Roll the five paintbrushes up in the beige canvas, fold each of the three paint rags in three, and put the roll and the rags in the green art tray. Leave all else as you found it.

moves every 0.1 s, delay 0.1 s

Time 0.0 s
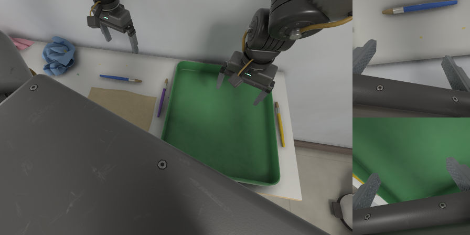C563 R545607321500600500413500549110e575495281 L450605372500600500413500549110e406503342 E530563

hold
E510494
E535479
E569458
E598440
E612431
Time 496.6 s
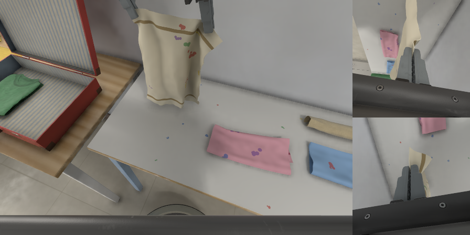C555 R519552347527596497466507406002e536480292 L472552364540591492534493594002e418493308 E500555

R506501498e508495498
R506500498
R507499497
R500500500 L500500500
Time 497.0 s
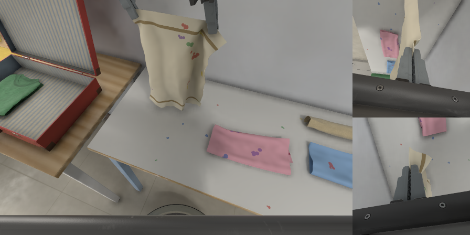C555 R521552346527596497466507406002e538478292 L472552363540591492534493594002e418493308 E500555

hold
R498500501
hold
hold
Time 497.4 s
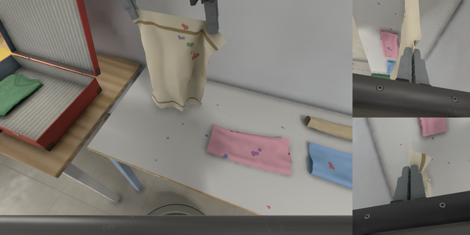C555 R521552346527596497466507406002e538479292 L472552363540591492534493594002e418493308 E500555

R501500499
hold
hold
hold
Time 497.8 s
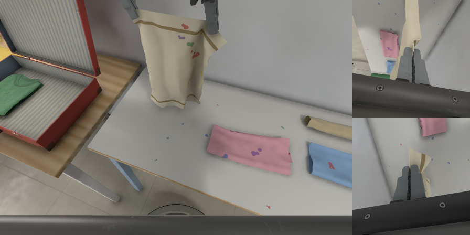C555 R521552346527596497466507406002e538479292 L472552364540591492534493594002e418493308 E500555

hold
hold
hold
hold
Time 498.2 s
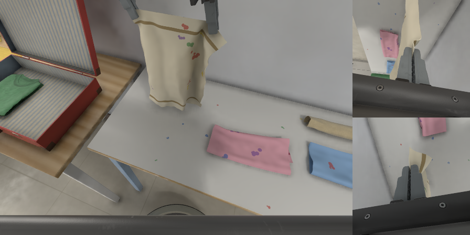C555 R521552346527596497466507406002e538479292 L472552364540591492534493594002e418493308 E500555

hold
hold
hold
hold
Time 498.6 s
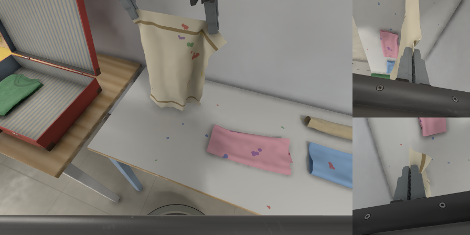C555 R521552346527596497466507406002e538479292 L472552364540591492534493594002e418493308 E500555

hold
hold
hold
hold
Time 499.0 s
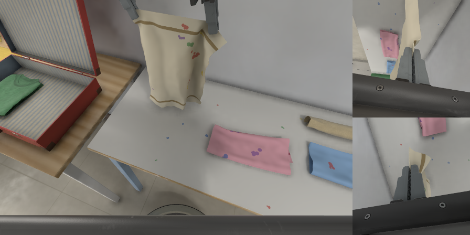C555 R521552346527596497466507406002e538479292 L472552364540591492534493594002e418493308 E500555

hold
hold
hold
hold
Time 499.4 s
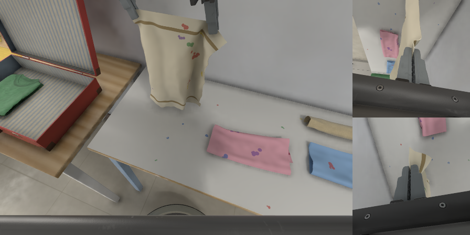C555 R521552346527596497466507406002e538479292 L472552364540591492534493594002e418493308 E500555

hold
hold
hold
hold
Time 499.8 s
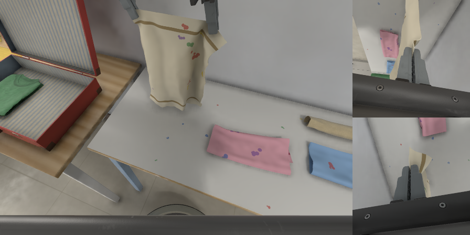C555 R521552346527596497466507406002e538479292 L472552364540591492534493594002e418493308 E500555

hold
hold
hold
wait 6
R502500508502500500500 L503500507503500502500
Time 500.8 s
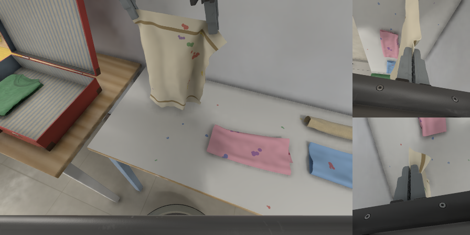C555 R521552346527596497466507406002e538479292 L472552364540591492534493594002e418493308 E500555

R504501516505500500500 L506500515505500503500
R505502522506500500500 L508501521507499504500
R506502523506500500500 L509501522507499504500
R504501522506500500500 L509502521508499504500
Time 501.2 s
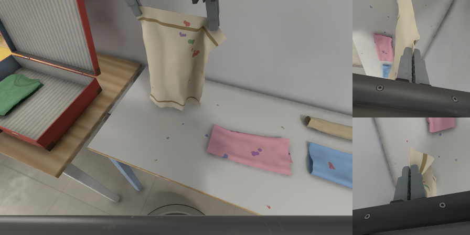C555 R522553352527596502466512407002e538480293 L474552369536593498534489593002e423493309 E500555

R503500521506500500500 L508501521508499504500
R504501521506500500500 L507501520508499504500
R505502521506499500500 L508501519507499504500
R503508513 L505507512
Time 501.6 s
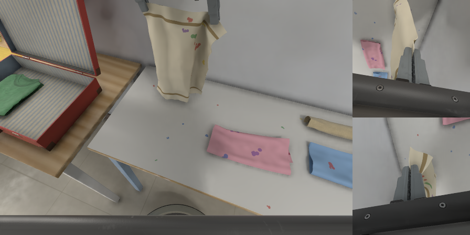C555 R524553361527596511466520408002e538483297 L478553378531595509534481592002e433494310 E500555

R500513502 L501513503
R496515492500500500500 L496515492500500501500
R493513485499500501500 L493514485499500501500
R493512482498501501500 L493512481498500501500
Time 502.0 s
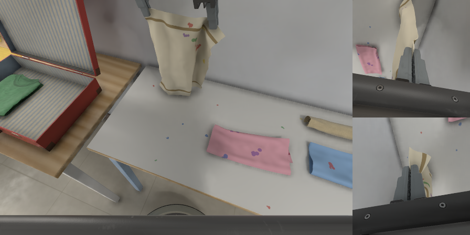C555 R523558360526596512467520408002e541483298 L477558377529595510533480592002e429495311 E500555

R494512481497500501500 L494512481497500501500
R494513481497500501500 L494513481497500501500
R492514479496500502500 L492514479497501501500
R491514477496500502500e508498501 L491513477496500501500
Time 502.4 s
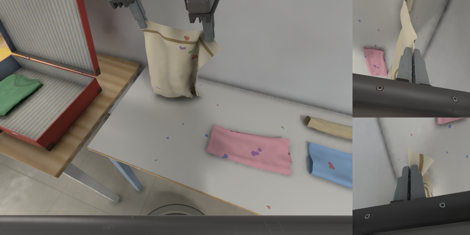C555 R521563354525596509466517407002e544483299 L475563371528596507533484593002e422496311 E500555

R491514476496500502500 L490513476496500501500
R492513477497500501500 L492513478497500501500
R493513480497500501500 L493514480497500501500
R493514481 L493515481
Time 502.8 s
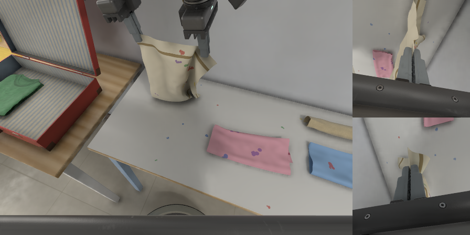C555 R517569344523597504466512407002e548483300 L471569361526596502534489593002e412498310 E500555

R493514481498500501500 L493514481498500501500e484503497
R493514481498500501500 L493513480498501501500e485503497
R493514480498500501500 L493513480498501501500e486504497
R493514480498501501500 L493514480497500500500e485506498
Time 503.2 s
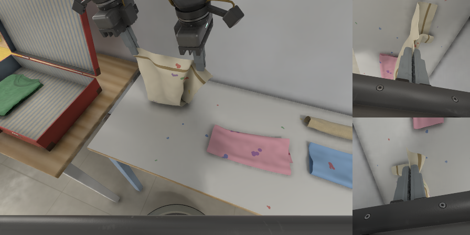C555 R515574337522597501466509406002e550485302 L469574353525597500534491594002e406500309 E500555

R493514481498500501500 L493514481e485506498
R493513481497500501500 L493514481498500501500
R493514481 L492514481498500501500
R493515481498500501500 L493515481497500501500
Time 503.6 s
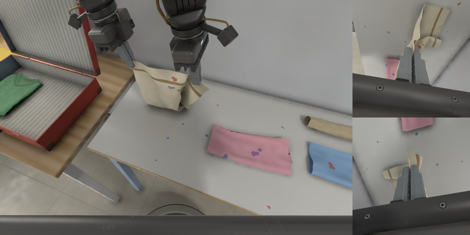C555 R512580329521598499466506406002e551487304 L466580346524597497534494594002e401502308 E500555

R493516482498500501500 L493516482497500501500
R493516482497500501500 L494517482497501501500
R494516483497500501500 L494516483498500501500
R494517483497500501500 L494516482497500501500
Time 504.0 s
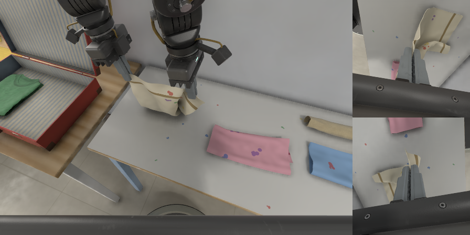C555 R509586322520598496466503406002e550491307 L464586339523597494534498594002e396506308 E500555

R494517482497500501500 L493516482497500501500
R494516482497500501500e496509506 L493516483497500501500
R494516482497500501500e496508505 L493516483497500501500
R493516483497500501500 L494516483
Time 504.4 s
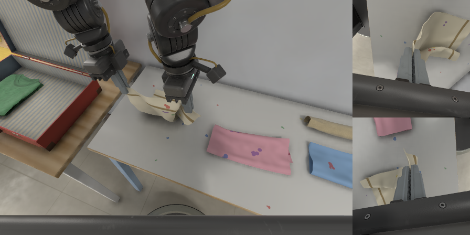C555 R507593315519598492466499406002e549494309 L461593332522597490534502594002e393509308 E500555

R494517483 L494517482498500501500
R494517484498500501500 L494517484497500501500
R495518485497500501500 L495518485
R495518487497500502500 L495518487497500501500
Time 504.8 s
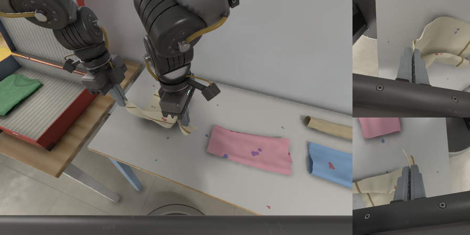C555 R505600309518598489466496406002e547499312 L459599326521597487534505594002e390513309 E500555

R495518487497501501500 L495518487497500501500
R495518486498500501500 L495518486497500501500
R495518486497500501500 L495517486498500501500e496507501
R495518486 L495518486498500501500
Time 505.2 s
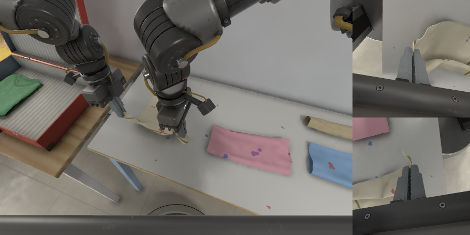C555 R503606304517598486466493406002e545504315 L457606321520597484534508594002e389517309 E500555

R495518487497500501500 L495518487497500501500
R496520487497500501500 L496520487497501501500
R496521488497500502500 L495521488497500501500
R496522488497500502500e495518506 L496522489497500501500
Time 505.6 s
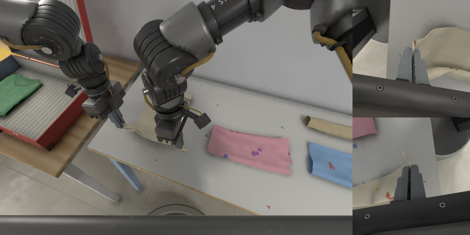C555 R501614299515597482466488407002e543512318 L455614316519596481534512593002e388522311 E500555

R496522489497500502500e494518505 L496523488497500501500
R496522489497500501500 L496522488497500501500
R496522489497500501500 L496522489497500501500
R497523491497500501500 L497523492497500501500
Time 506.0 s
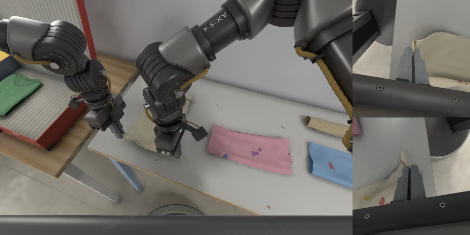C555 R499623294514597478466484407002e540520320 L453623311517596477534517593002e388529313 E500555

R498524495497500501500 L498524495497500501500
R499524497497500501500 L499524497497500501500
R499522498498500501500 L499522498498500501500e506513505
R500515498499500501500 L500515498499500501500
